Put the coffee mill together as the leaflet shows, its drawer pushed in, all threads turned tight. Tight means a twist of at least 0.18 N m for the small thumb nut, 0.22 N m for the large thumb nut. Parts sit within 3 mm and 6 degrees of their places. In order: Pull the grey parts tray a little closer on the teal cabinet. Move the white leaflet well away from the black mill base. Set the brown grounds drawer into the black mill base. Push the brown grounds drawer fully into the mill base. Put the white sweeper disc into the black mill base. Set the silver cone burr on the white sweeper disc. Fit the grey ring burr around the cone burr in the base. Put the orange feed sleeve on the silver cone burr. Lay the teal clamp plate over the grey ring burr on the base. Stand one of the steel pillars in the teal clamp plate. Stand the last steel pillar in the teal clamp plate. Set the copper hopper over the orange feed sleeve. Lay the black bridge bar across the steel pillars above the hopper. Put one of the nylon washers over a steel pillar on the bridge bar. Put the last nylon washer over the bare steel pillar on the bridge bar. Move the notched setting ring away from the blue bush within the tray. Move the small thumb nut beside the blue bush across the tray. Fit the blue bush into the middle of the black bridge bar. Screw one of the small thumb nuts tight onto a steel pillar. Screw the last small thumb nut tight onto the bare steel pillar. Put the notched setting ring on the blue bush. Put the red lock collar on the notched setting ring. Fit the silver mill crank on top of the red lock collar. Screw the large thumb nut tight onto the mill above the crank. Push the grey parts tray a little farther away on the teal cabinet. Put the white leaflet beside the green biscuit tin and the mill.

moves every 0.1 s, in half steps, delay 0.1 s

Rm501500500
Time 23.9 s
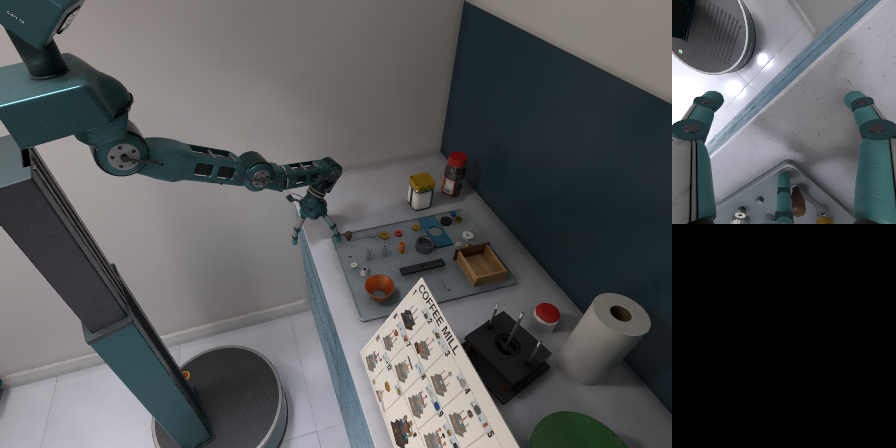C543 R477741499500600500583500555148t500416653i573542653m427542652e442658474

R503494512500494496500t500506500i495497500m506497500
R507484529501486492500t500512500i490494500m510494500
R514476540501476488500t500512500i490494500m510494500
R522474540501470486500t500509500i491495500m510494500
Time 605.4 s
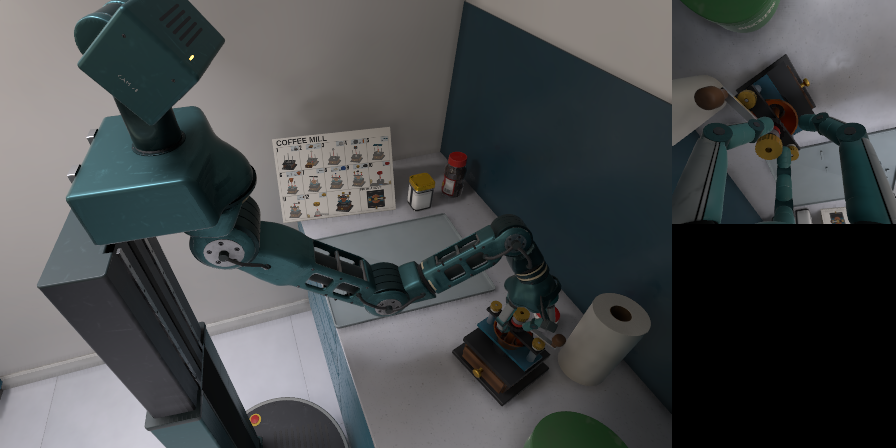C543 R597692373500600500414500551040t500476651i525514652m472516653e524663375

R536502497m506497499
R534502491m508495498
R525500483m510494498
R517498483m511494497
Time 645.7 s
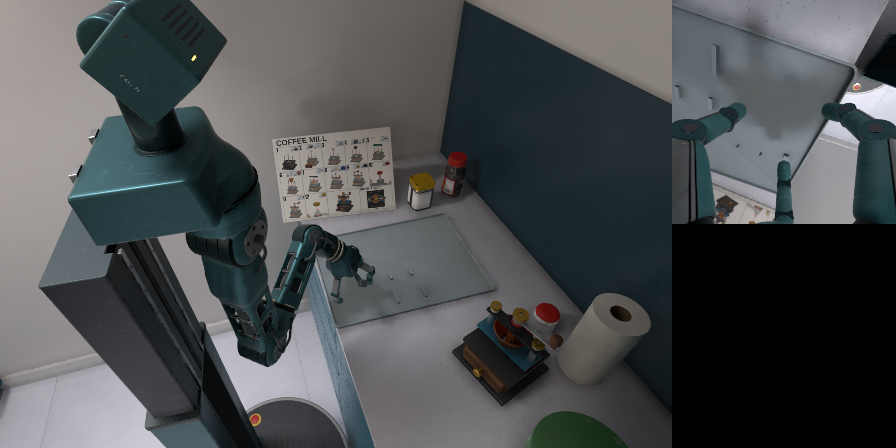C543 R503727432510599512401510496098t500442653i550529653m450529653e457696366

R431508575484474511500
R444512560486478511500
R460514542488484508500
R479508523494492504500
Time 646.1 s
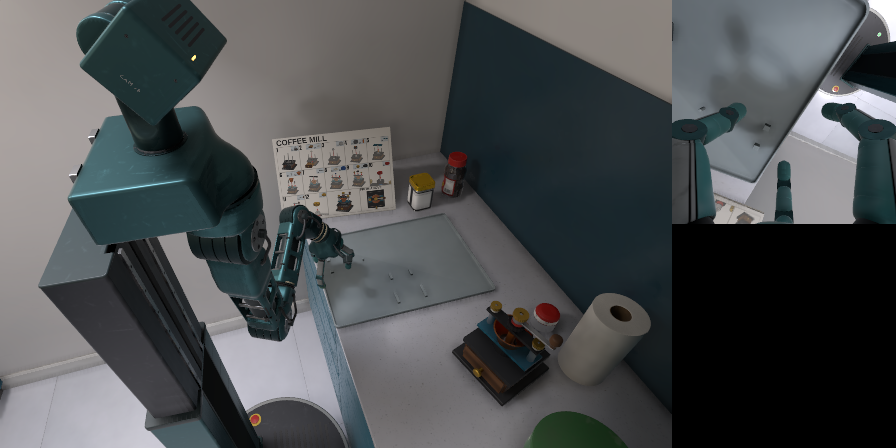C543 R489730446502600501403502477098t500442653i550529653m450529653e459695379

R492502508500496502500
hold
hold
hold
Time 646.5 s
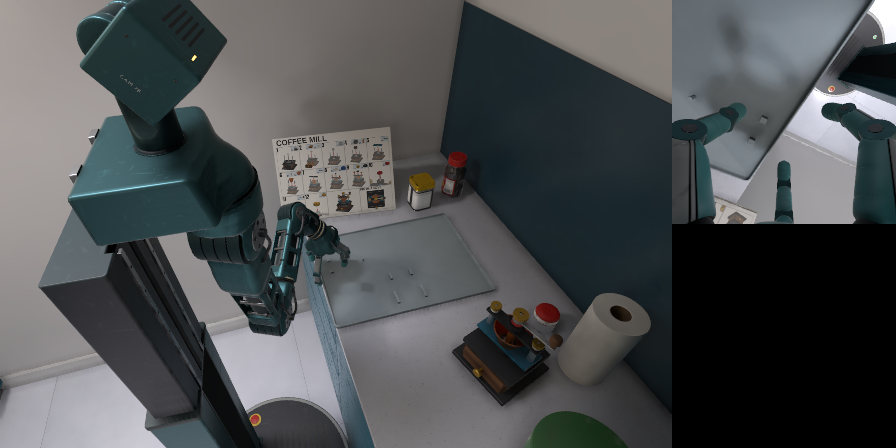C543 R487730448501600500403501475098t500442653i550529653m450529653e459695382

hold
R500514500
R500526500498502502500
R500528500
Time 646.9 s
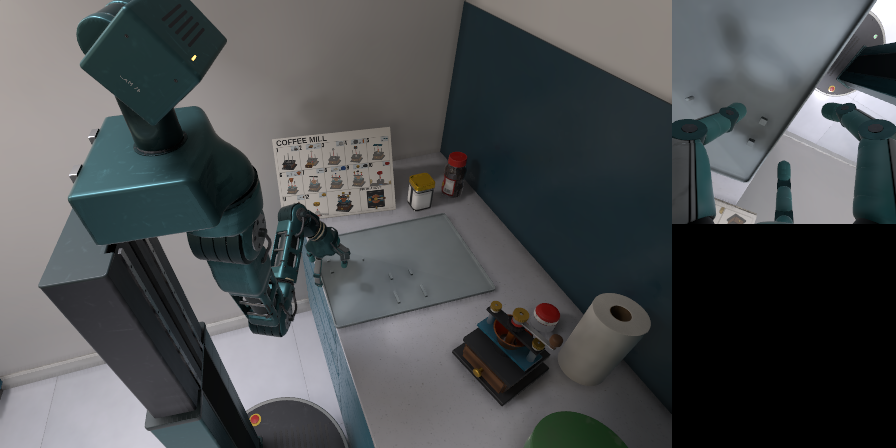C543 R487732448500600500403500475098t500442653i550529653m450529653e459695382

R502524500
R500526500
R500526500
R500524500
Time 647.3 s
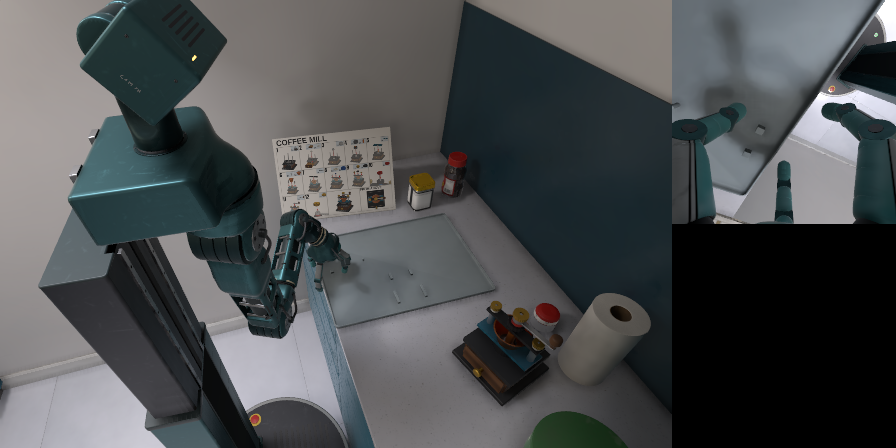C543 R487738448500600499403499476098t500442653i550529653m450529653e459695381

R500522500
R506514502
R512504502
R520500503
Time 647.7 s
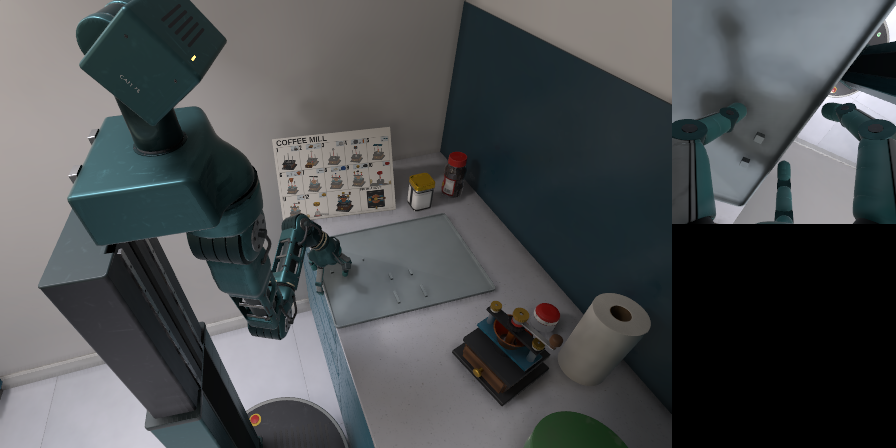C543 R488742448500600499403500476098t500443653i550529653m450529653e459695380

R526500507t500499500
R534500511
R540500511
R544500510
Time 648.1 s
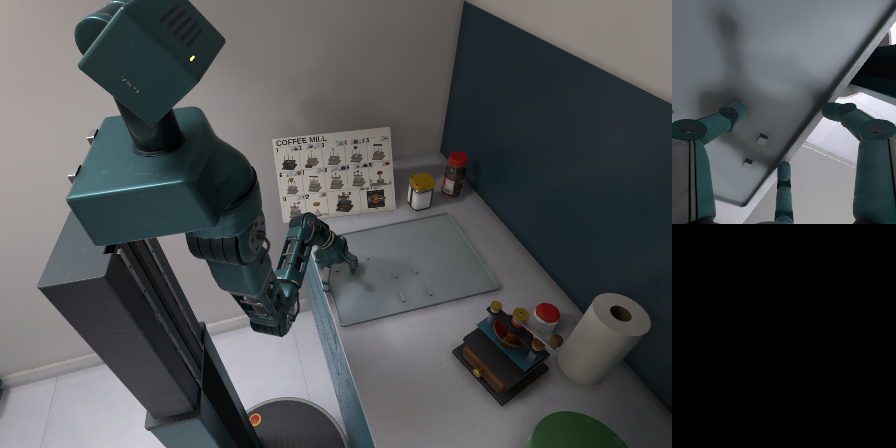C543 R494742450500600499403499475099t500442653i550529653m450529653e461695382

R542500510
R536500509
R530500507t500499499m500500499
R522500507i501500500
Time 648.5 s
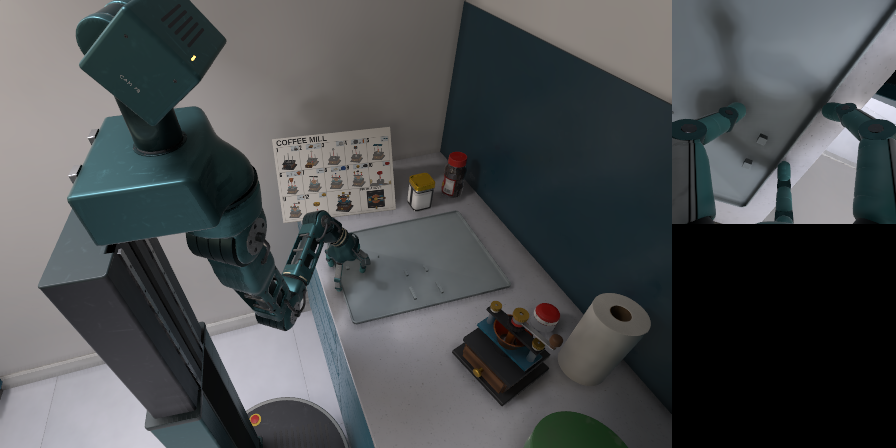C543 R502742452499600499403499476100t500442653i550529653m450529653e463694386

R514500505
R508500502
Rt500501501
R502500500
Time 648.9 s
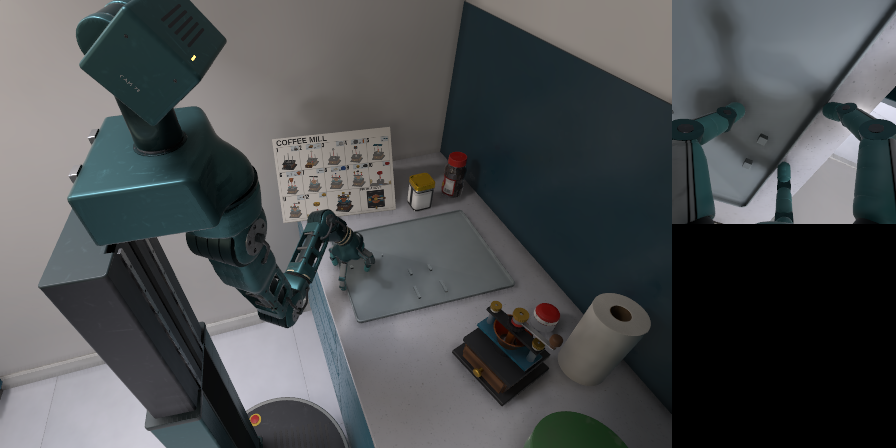C543 R505742452500600499403499476101t500441652i551529653m449529652e465693388

hold
R502498500m500500501
R498484500
R496462498i499500500
R496436500
R498420502500504500500
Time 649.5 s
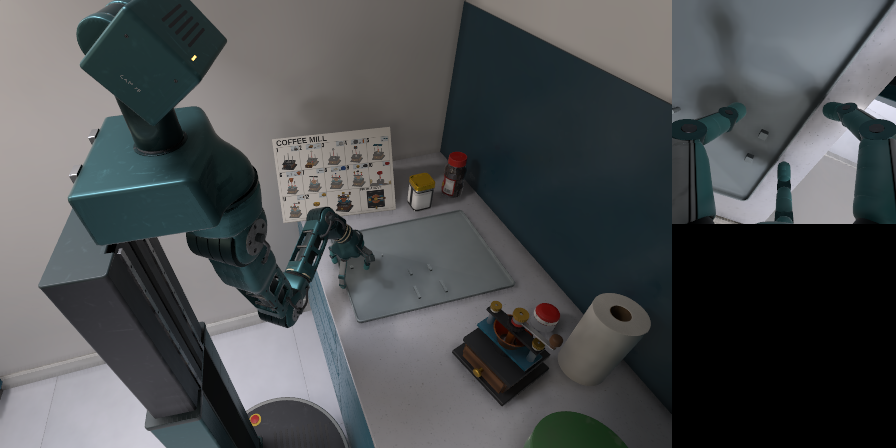C543 R505738452500600500403500476101t500442653i551529653m449529653e465693388

R502444508502518502500
R507480516502530504500
R509500524502536504500
R509502528504538504500
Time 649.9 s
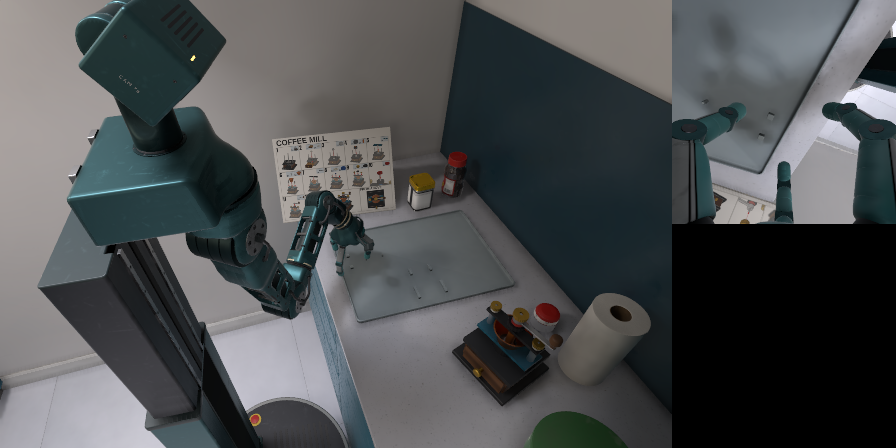C543 R505726454499600501401499488100t500442653i551529653m449529653e467691393

R509504528504538504500
R511504528504536504500
R511502528504536504500
R509502528504538504500
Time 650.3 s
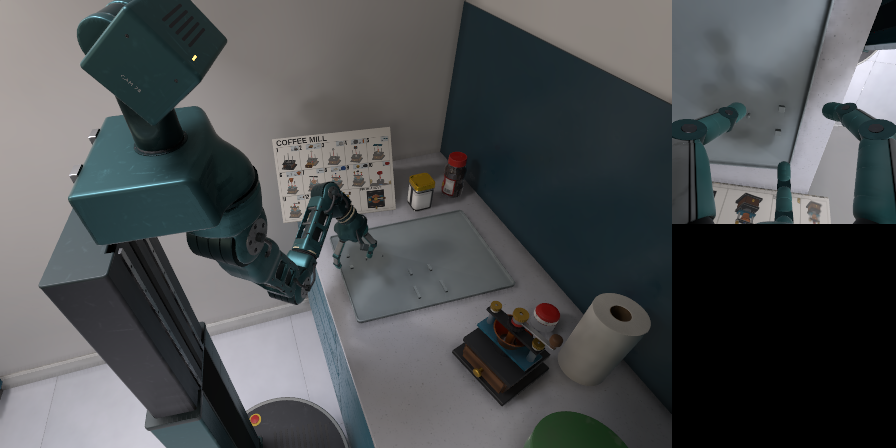C543 R507727460497600505401496516100t500442653i551529653m449529653e470688401

R509504530504538504500
R511504530504536504500
R511504530504536504500
R509502530504538504500
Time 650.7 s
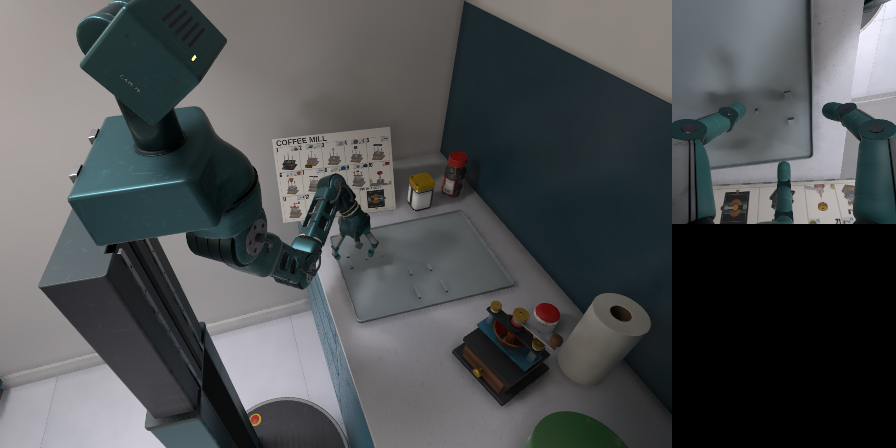C543 R509728467496599509410492543100t500442653i551529653m449529653e473683409

R509502530504536504500
R509502530504536504500
R509502530504538504500
R507500530504538504500
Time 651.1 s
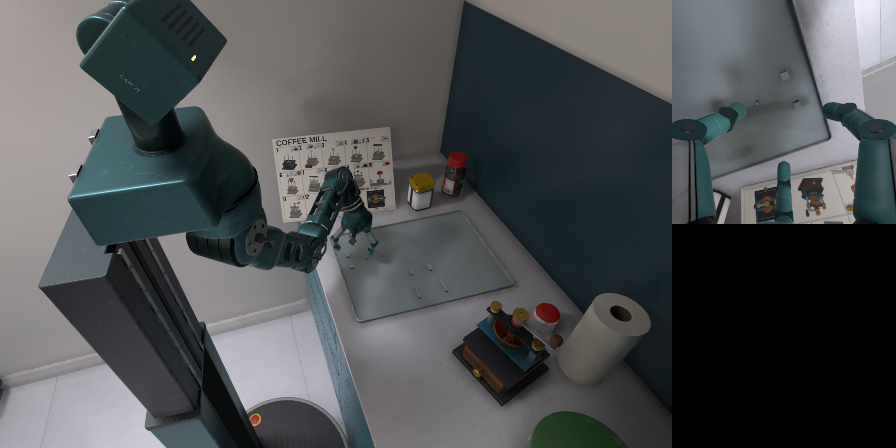C543 R511729474496599514426488566100t500442653i551529653m449529653e477677417

R507500528506536504500
R507500526506536502500
R507498526504536504500
R507496526504536504500
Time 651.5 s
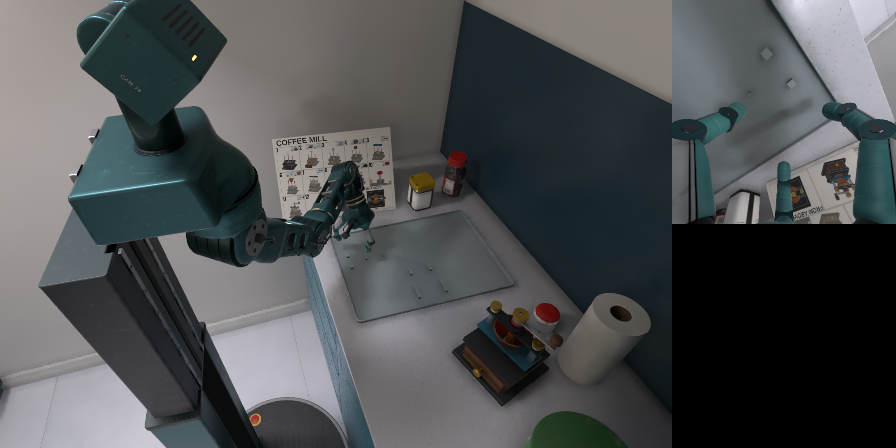C543 R513729480498598518448484584100t500442653i551529653m449529653e480670423

R507496524504538504500
R505494522506538504500
R503492522506536504500
R501492520504536504500
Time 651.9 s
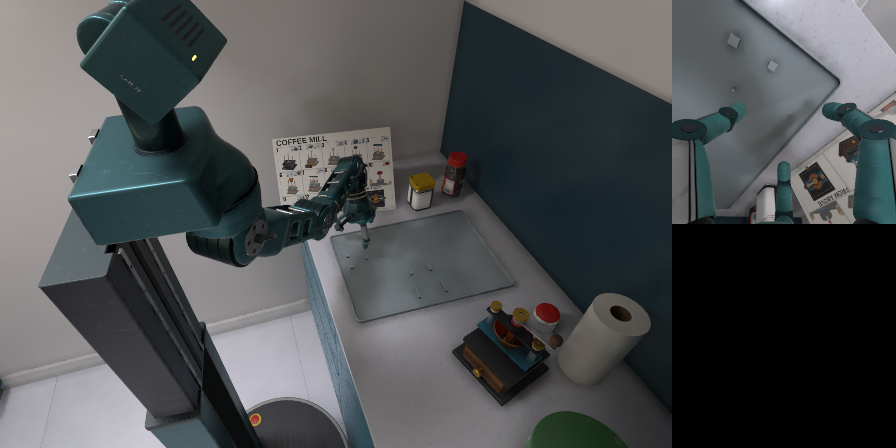C543 R515728485501598522474479594100t500442653i551529653m449529653e483662429

R501488518504536502500
R501488516506536502500
R499488516506536504500
R499486516504538504500
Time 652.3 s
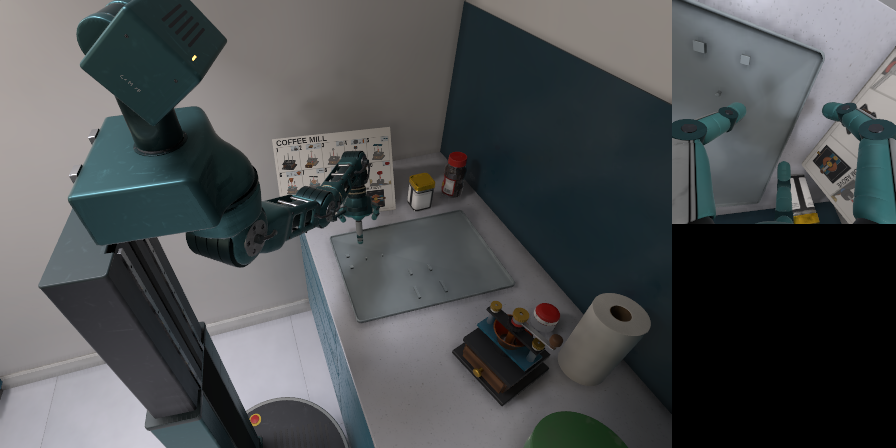C543 R515726490506597524501476597100t500442653i551529653m449529653e486656433

R499484514504538504500
R499484514506536504500
R499484514504536504500
R498484512504534504500
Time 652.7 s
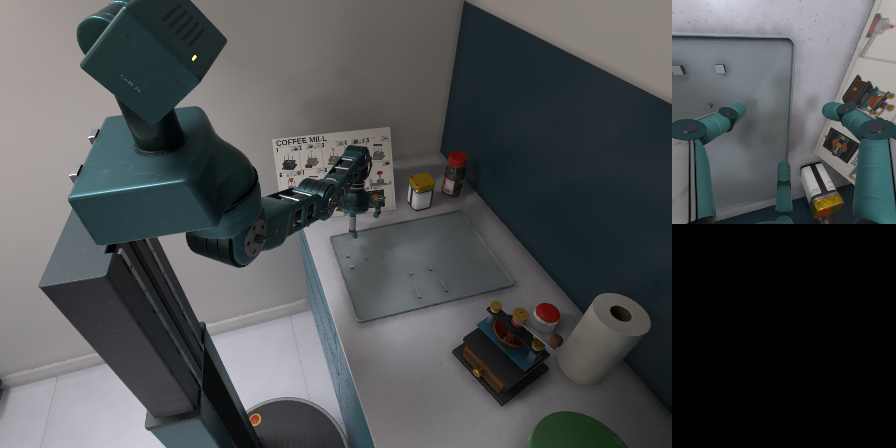C543 R515723493511596525529472592100t500442653i551529653m449529653e487652435

R500490506502522502500
R500496502
hold
hold
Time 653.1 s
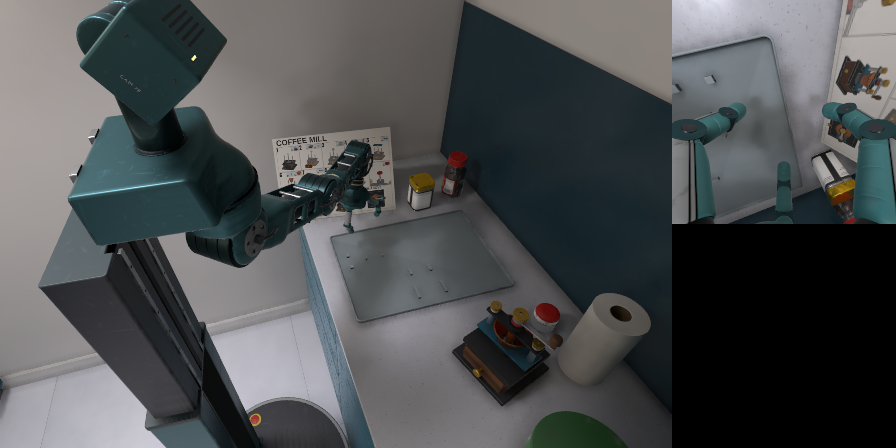C543 R514720495514596525545472585100t500442653i551529653m449529653e488649436

R498492504502514502500
R498484510504530502500
R498480512504538504500
R496480512502538504500
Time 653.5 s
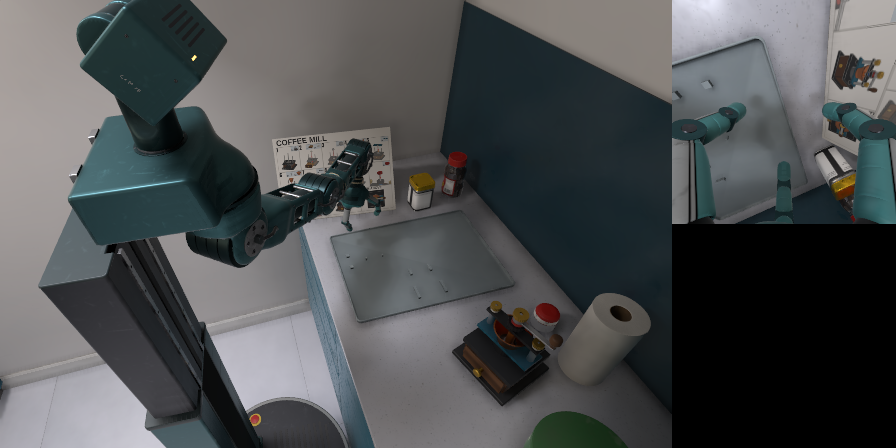C543 R514719496516596524554471579100t500442653i551529653m449529653e488649436

R496478512502538504500
R496478512502536504500
R496478512502536504500
R496478512502538504500
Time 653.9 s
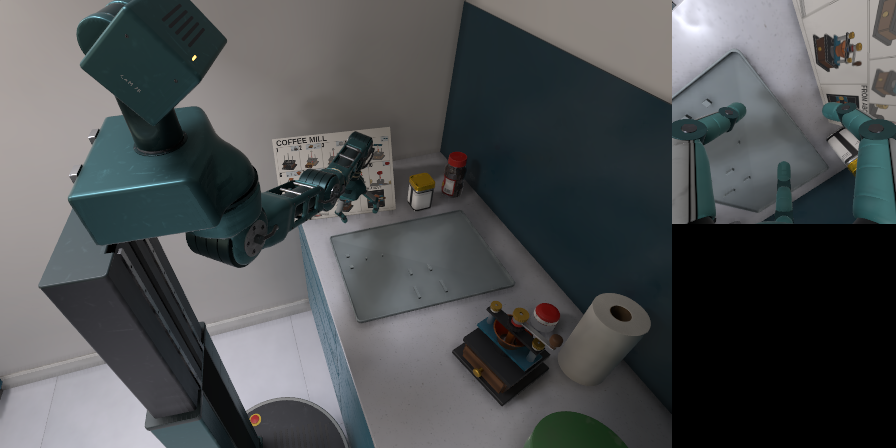C543 R514714498520596521575472560100t500442653i551529653m449529653e489647437

R496476510502538506500
R496476512502536506500
R498476512502536504500
R496476510502536504500
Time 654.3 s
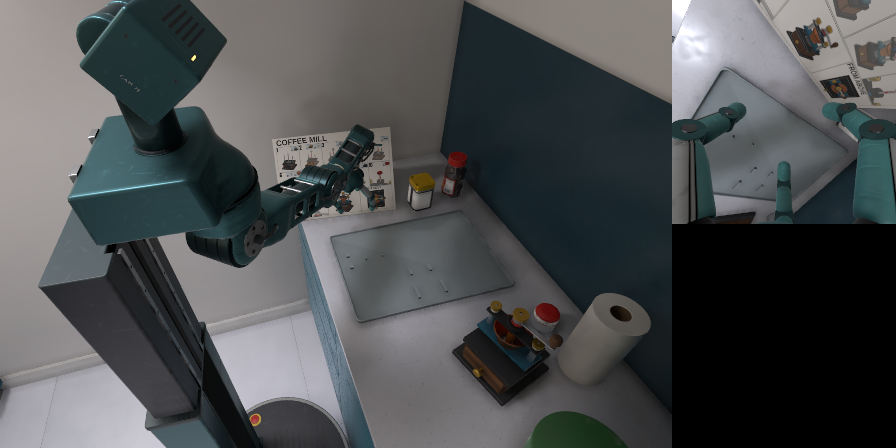C543 R513709501522596516590474536100t500442653i551529653m449529653e489644438

R496476510502536506500
R496476512502536506500
R498476512500538504500
R496476512500538504500
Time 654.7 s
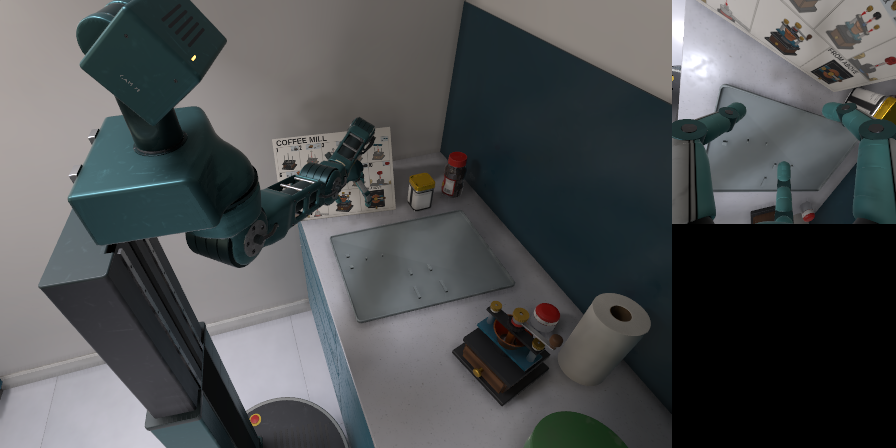C543 R512704503522597511597477509100t500442653i551529653m449529653e489643438

R496474512502536504500
R496474510502536504500
R496476510502536506500
R498476510502536506500
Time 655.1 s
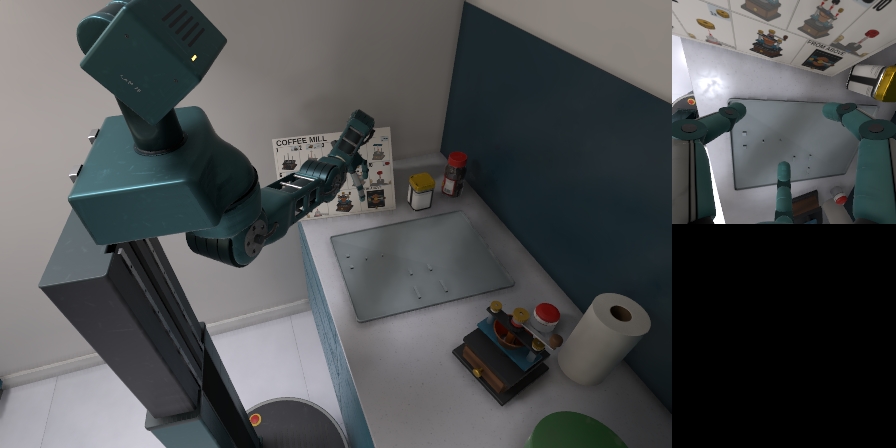C543 R511698506521598505596480481100t500442653i551529653m449529653e489642439

R498474512502538504500
R498474512500538504500
R496474512500536504500
R496474510502536504500
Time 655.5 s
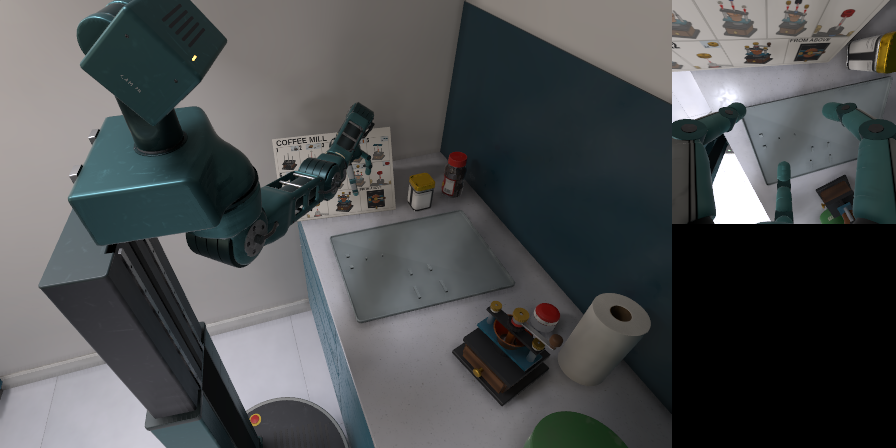C543 R511693508518598500588484454100t500442653i551529653m449529653e489640440

R496476510502536506500
R498476510502536506500
R498474512502538504500
R498476510500538504500
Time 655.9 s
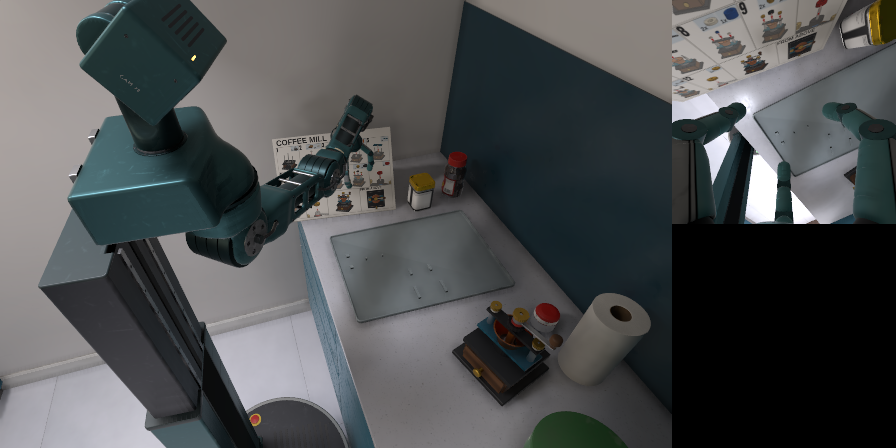C543 R510687510514599497572488432100t500442653i551529653m449529653e489639440

R496474510500536504500
R496474512502536504500
R496474512502536504500
R498476510500538504500
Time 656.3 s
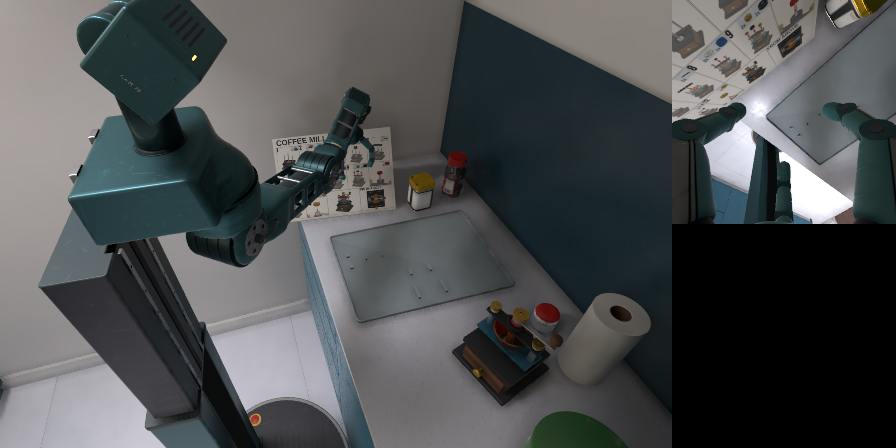C543 R509682513509599494550490414100t500442653i551529653m449529653e488637441

R498476508500538506500
R498476508502536504500
R498480508502530504500
R498486506500522502500
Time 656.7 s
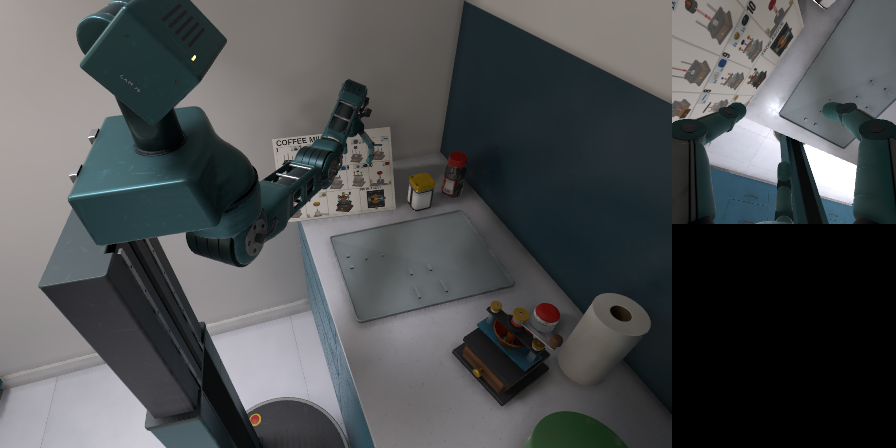C543 R509676515504600493524492403100t500442653i551529653m449529653e487635443

R500492504500512500500
hold
hold
R500500498
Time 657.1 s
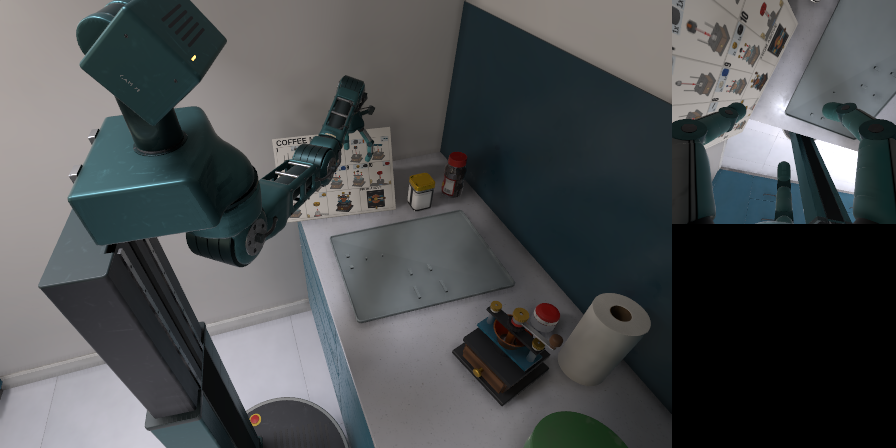C543 R508675516502600493514493401100t500442653i551529653m449529653e487633443

hold
hold
Rt500512500i491495500m509495500
Rt500519501
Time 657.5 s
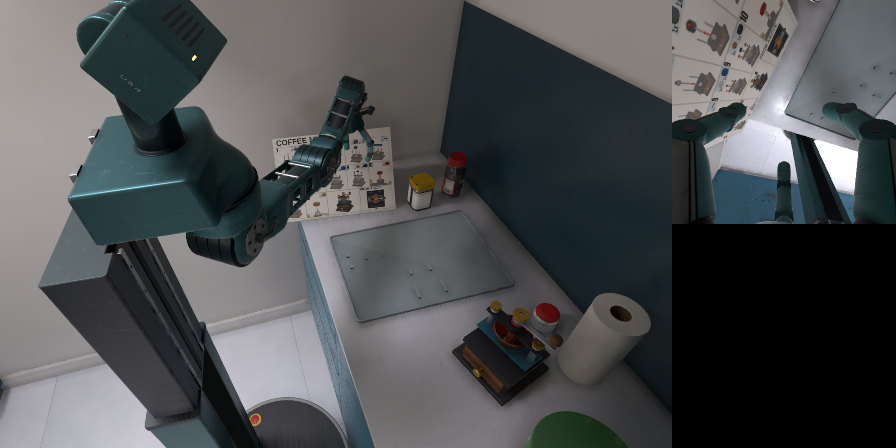C543 R508675516502600493514493401100t500442653i550529653m449529653e487634443

Rt500518501
Rt500516501
Rt500516500
Rt500516499
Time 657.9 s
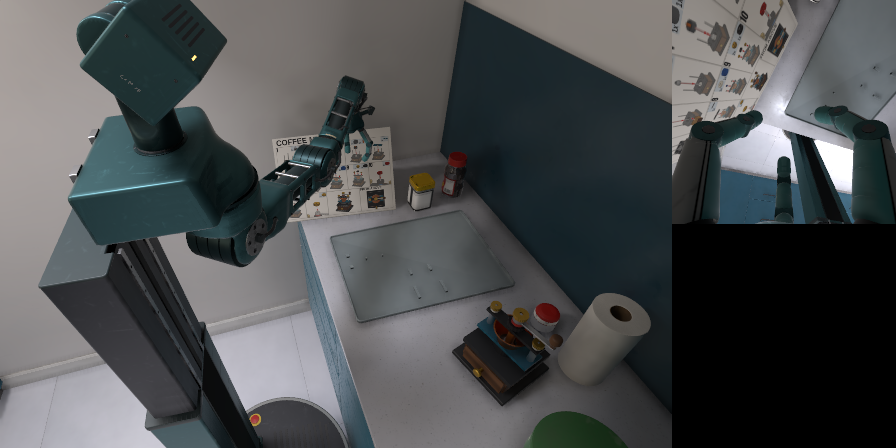C543 R508675516502600493514493401072t500464654i542524653m458525653e487634443

hold
hold
Rt500502499
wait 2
B500500498
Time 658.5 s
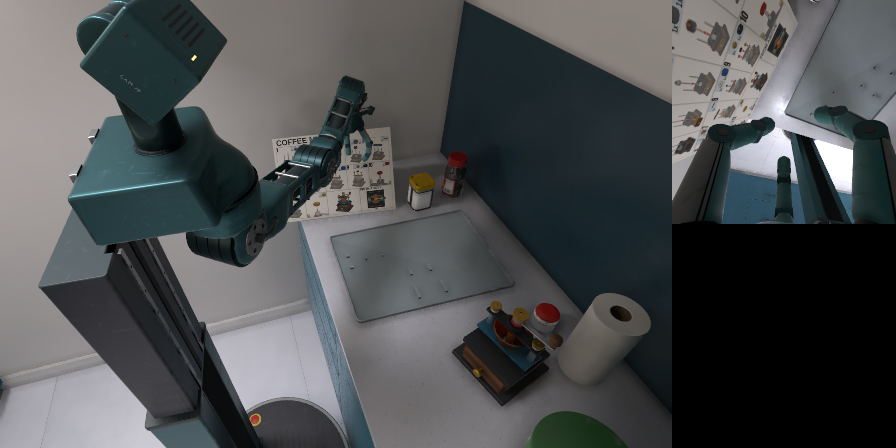C543 R508675516502600493514493401063t500478652i542524653m458524653e487634443

B499500494
B499500487
B498500479
B497500471
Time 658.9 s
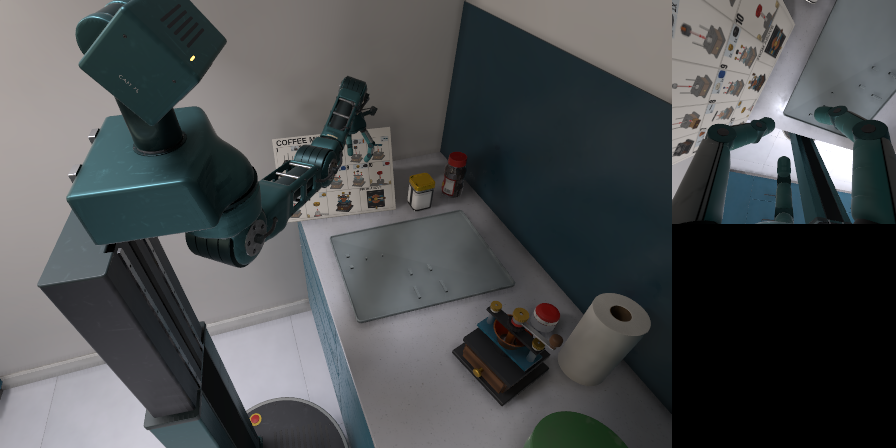C543 R511675514502600493513493401062t500479652i542524653m458524653e488634442

B496500465
R502498498 B496500459
B496500453
B495500447
